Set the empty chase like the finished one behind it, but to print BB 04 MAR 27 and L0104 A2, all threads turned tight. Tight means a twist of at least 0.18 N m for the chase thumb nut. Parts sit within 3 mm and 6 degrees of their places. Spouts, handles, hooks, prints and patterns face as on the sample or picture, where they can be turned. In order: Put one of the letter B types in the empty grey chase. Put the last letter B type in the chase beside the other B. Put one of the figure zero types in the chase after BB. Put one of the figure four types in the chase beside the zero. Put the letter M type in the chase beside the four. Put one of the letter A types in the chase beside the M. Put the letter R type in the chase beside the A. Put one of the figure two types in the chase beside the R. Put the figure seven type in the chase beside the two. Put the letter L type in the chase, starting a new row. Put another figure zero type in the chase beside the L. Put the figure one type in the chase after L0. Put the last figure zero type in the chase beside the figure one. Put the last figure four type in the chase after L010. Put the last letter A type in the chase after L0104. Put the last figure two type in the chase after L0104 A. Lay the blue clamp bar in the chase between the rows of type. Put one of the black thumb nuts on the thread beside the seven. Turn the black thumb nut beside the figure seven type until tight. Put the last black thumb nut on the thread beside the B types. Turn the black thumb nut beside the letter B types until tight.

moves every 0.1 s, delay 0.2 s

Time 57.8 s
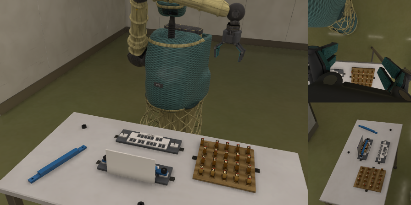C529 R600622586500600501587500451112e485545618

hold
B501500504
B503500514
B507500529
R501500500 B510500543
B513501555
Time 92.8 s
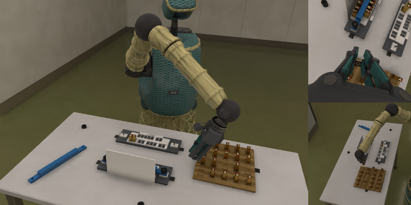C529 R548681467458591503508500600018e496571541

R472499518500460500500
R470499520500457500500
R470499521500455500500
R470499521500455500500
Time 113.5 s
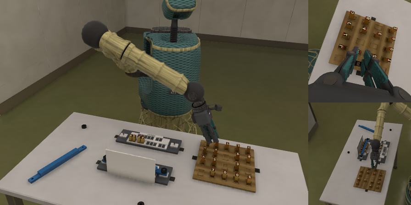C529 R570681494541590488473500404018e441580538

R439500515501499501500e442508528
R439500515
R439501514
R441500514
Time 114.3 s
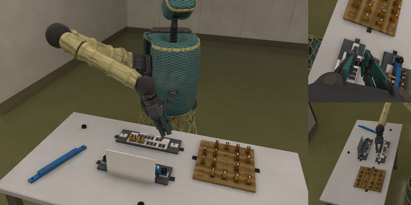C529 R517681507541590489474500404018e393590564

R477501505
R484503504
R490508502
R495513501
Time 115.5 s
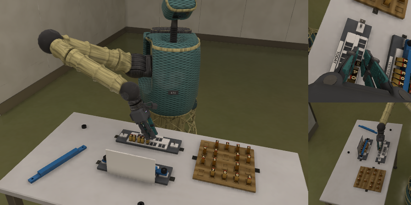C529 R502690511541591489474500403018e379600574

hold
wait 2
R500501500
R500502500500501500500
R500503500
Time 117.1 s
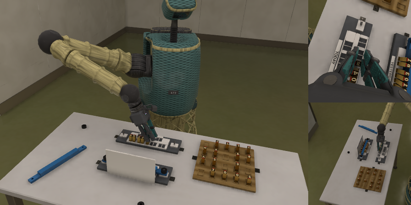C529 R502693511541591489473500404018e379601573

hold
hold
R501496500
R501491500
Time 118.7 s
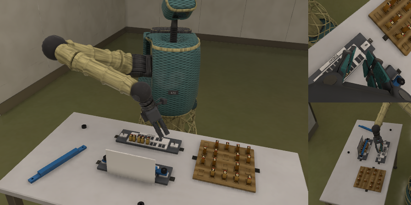C529 R517684509540591514532500405031e390603557

R536500495500455500500e556506456
R535500494500455500500
R534500493499454500500
R534500493499454500500
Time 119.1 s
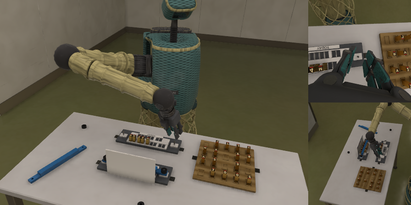C529 R531683507523591536583500445031e411607537

R534500492499455501503
R534501491500455501500
R534500489499455500500
R533501489499455500500e560502487
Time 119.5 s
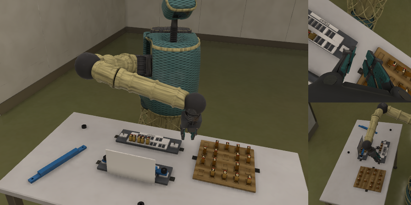C529 R546683504496591542599500510034e438611523

R532500489499458500500
R530500489499462500500
R526502490499467500500
R521504491499472500500
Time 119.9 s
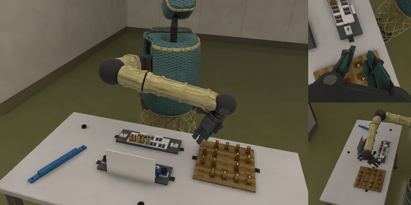C529 R561684499471590531572499569034e463613516

R516505493498478500500
R512504495498484500500
R508504497499489500500e509507498
R505504498500494500500e502521494
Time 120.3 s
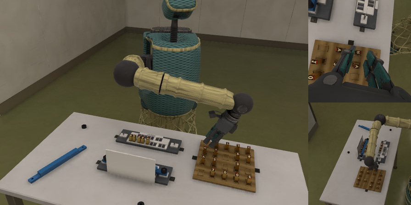C529 R570685495461591516537499593034e477614515

R503504498500497500500e499525493
R500503498
hold
hold
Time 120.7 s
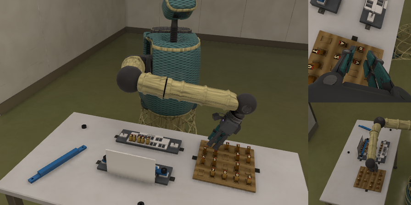C529 R573687494459591511526500596034e479621513

hold
hold
hold
R501500501
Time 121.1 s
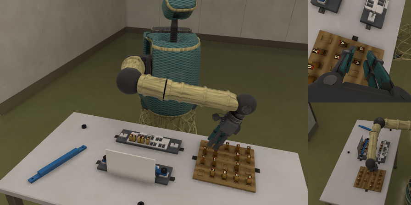C529 R573687494459591511526500597034e479622513

hold
hold
hold
R500503501500501500500e500497501
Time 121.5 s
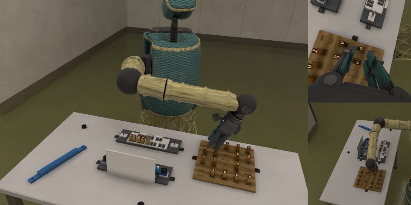C529 R573687494459591511526500597034e479622513

R501506501e502494502
R501509501500501500500e503493502
R501510500e502493502
R500509500
R501508500
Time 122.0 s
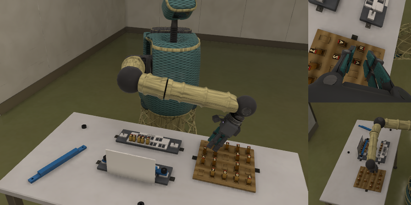C529 R573690494459591512527500596034e480620513

R500506500
R500504500
hold
hold
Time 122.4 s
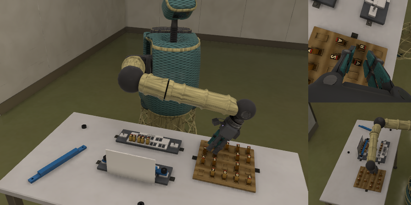C529 R573693494459591512527500596034e481620513

R500500500500500500466
hold
hold
hold
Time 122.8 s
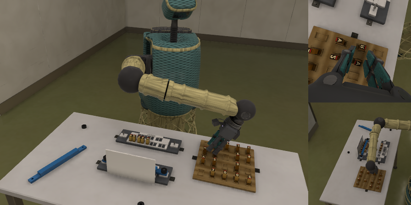C529 R573694494459591512527500596031e480620513

hold
hold
R500493501
R500485501
R500475501
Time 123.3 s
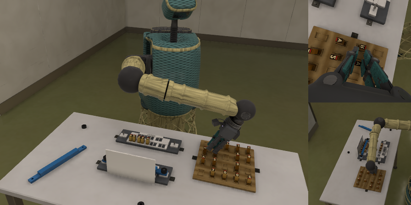C529 R573694494459591512527500596018e480620513

R499470500500501500500
R497476501500504500500
R494487503500508500500
R490496504500513500500
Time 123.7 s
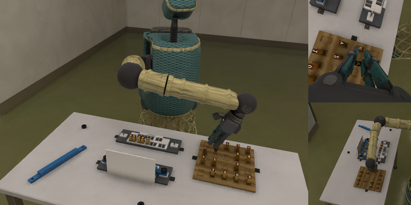C529 R573684494460591512528500596018e480616515

R486499505500518500500
R481499507500525500500
R476499510501532500500
R473500511501537499500
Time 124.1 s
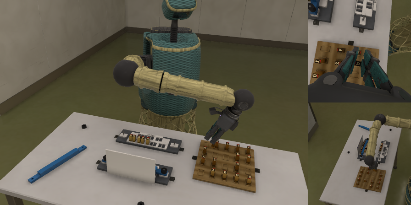C529 R569681496462591519545500589018e474614515

R471500510500540499500
R469499510501543500500
R469498511501545500500
R468499510501546499500
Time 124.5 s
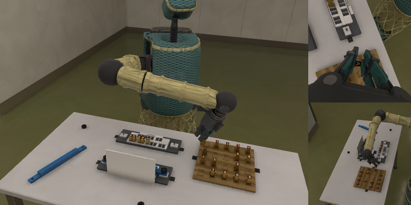C529 R558681500477591535584500554018e457614517

R468499509500546499500
R468499508500547500500
R468499508501546500500
R468499506501546499500
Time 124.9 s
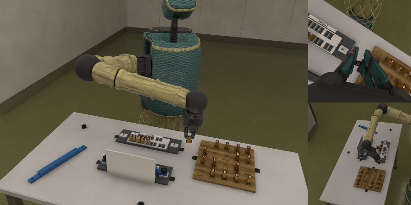C529 R544681504504591542599500490018e431612525

R467499505500546499500
R466499505500546500500
R467499504500545500500
R469499503500542500500
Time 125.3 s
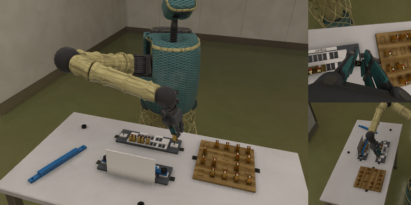C529 R530681507530591529570500428018e405609541

R470500503500538500500
R474500502501533500500
R478499502501528500500e483487530
R484500501500522500500e490488522
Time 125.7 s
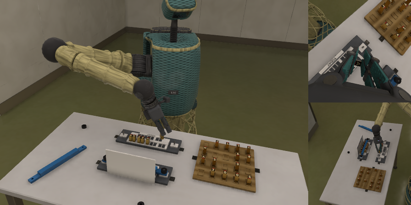C529 R516681509542591506514500401018e387604560

R489502501500515501500
R492507501500510501500
R494512500500507500500
R496513501
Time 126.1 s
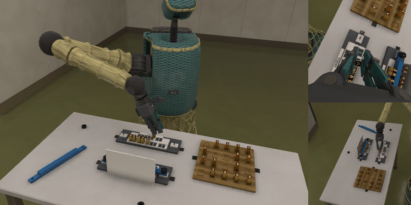C529 R509681509542590493482500402018e381600570

R498512501
R499510500
R500509500
R500508500
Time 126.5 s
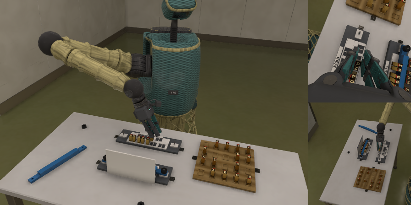C529 R506687510541590489474500403018e380602571

R500506500
hold
hold
hold
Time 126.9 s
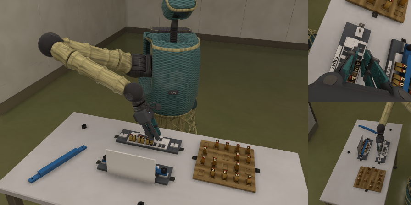C529 R506691510541590489474500403018e380603569

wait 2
R499501500500502500500
R499503500500503500500
R499504501
R500504501
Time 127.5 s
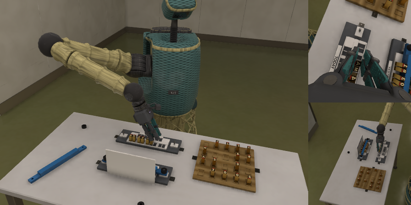C529 R506691510541591489473500404018e380603570

R501504500
R501504499
R500503499
R500502500
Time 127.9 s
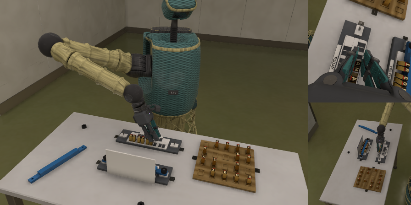C529 R506693510541590488472500404018e380603569

hold
hold
R500503500500500501513
hold
hold
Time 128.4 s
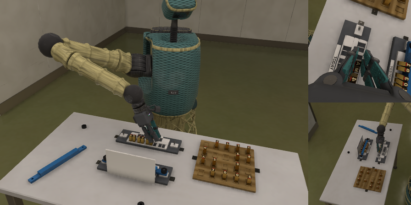C529 R506693510541590488472500404018e380603569

hold
R500496500
R501490500
R502482500
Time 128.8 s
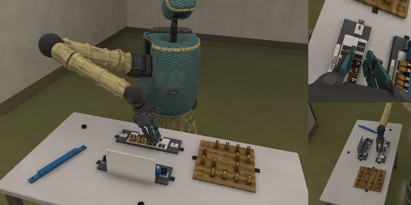C529 R506694509540591488472500404031e381603569

R503475500
R508478499
R515488497
R524495494
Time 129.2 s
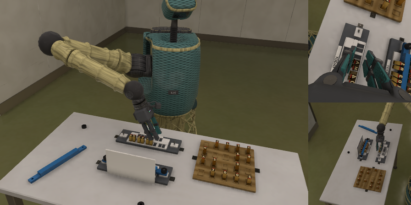C529 R506687509540591488472500404031e381601571

R533498493
R542500492
R550500491
R556500489500499499503
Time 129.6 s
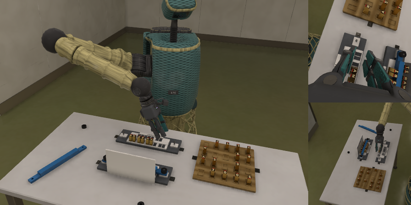C529 R516683507540591488472500404031e389595564

R560500488
R560500488
R556500489
R549500490
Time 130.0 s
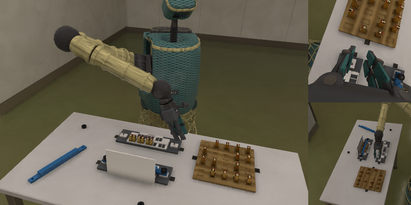C529 R539684502540591489473501404034e410589549

R540503491499499499500
R531504493
R522504495
R514504497
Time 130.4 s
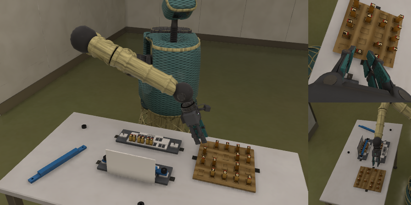C529 R560685498540591489473500404034e430586538

R508504499500500500500
R504503499
R502502499
hold
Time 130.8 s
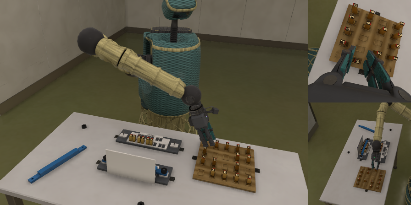C529 R567686496541591489474500403034e437587535

hold
R500500500
hold
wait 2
R500503500500501500500
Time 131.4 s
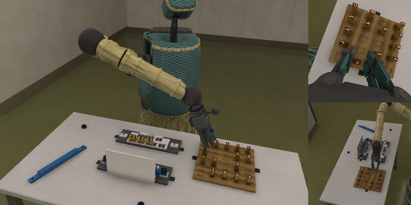C529 R568687496541591489474500403034e438587535

R500506500500502500500
R500509501
R500510501
R500510500
R500508500
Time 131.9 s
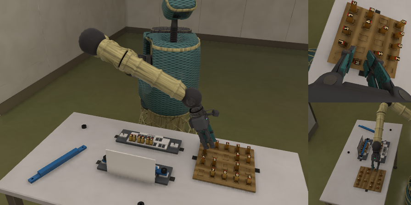C529 R568689496541591488472500404034e439587534

R501506500
R501504500
R500502500
hold
